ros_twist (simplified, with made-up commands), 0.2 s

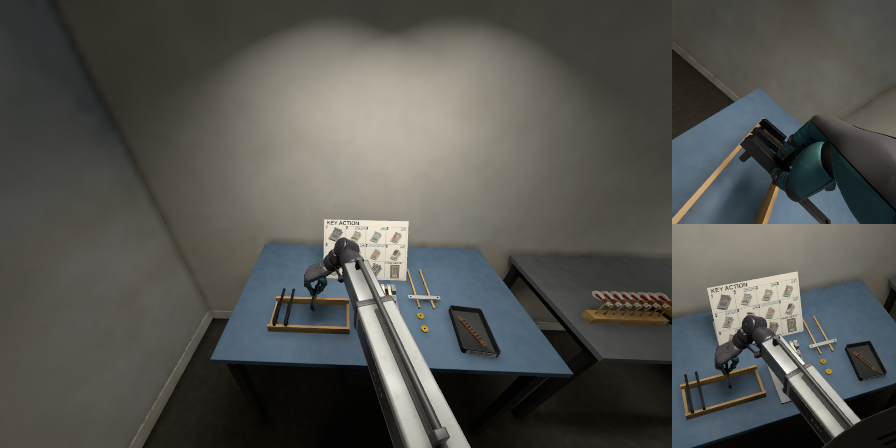R 614 269 177, 0 3 -100, -3 100 3, 7, tips 15 37 121, 23 60 122, 6 58 123, -8 29 71, -16 30 62. Base. Camera 43 174 872, 83 2 -56, 3 -100 0

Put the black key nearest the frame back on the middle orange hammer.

twist: {linear: {x: 0.002, y: -0.246, z: 0.001}, angular: {x: 0.05, y: 0.03, z: 0.11}}
gripper: {position: 0.000}
thumb: {thumb_x: 0.000, thumb_y: 0.000, thumb_z: 0.000}
index: {index_x: 0.000, index_y: 0.000, index_z: 0.000}
middle: {middle_x: 0.000, middle_y: 0.000, middle_z: 0.000}
ring: {ring_x: 0.000, ring_y: 0.000, ring_z: 0.000}
little: {little_x: 0.000, little_y: 0.000, little_z: 0.000}
cmd_vel: {linear: {x: 0.000, y: 0.000}, angular: {z: 0.00}}
